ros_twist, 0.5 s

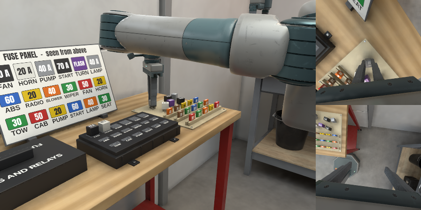R 412 -441 1155, 0 0 -100, 0 -100 0, 128. L 651 5 896, -1 -1 -100, 85 -52 0, 21. Base. Camera -34 766 1212, 62 -72 -31, -76 -65 1

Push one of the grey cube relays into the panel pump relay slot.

right_twist: {linear: {x: 0.000, y: 0.000, z: 0.000}, angular: {x: 0.00, y: 0.00, z: 0.00}}
right_gripper: {position: 0.128}
left_twist: {linear: {x: -0.021, y: 0.062, z: 0.075}, angular: {x: 0.00, y: 0.00, z: 0.00}}
left_gripper: {position: 0.000}
cmd_vel: {linear: {x: 0.000, y: 0.000}, angular: {z: 0.000}}
